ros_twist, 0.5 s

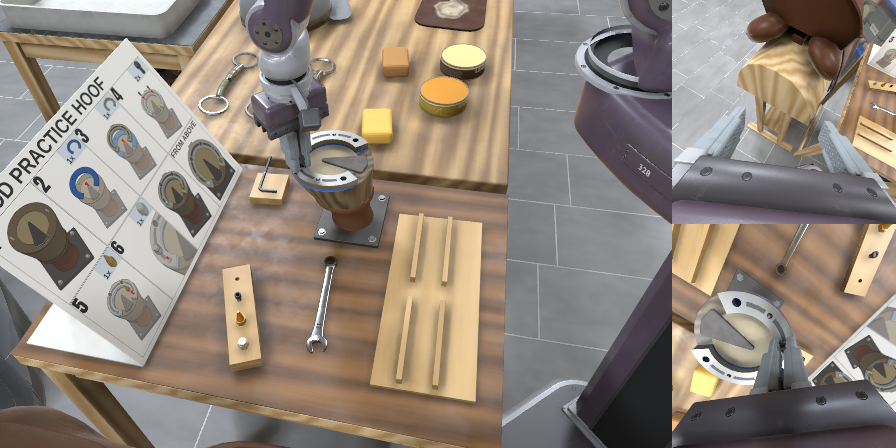R 340 -490 152, 0 0 -100, 100 4 0, 8. L 358 202 297, 69 -28 -67, -37 -93 0, 94. Base. Camera 590 100 699, -31 -60 -74, -86 51 -5

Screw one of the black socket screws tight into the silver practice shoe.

right_twist: {linear: {x: -0.001, y: 0.001, z: 0.000}, angular: {x: -0.01, y: 0.00, z: -2.10}}
right_gripper: {position: 0.000}
left_twist: {linear: {x: 0.000, y: 0.000, z: 0.000}, angular: {x: 0.00, y: 0.00, z: 0.00}}
left_gripper: {position: 0.094}
cmd_vel: {linear: {x: 0.000, y: 0.000}, angular: {z: 0.000}}
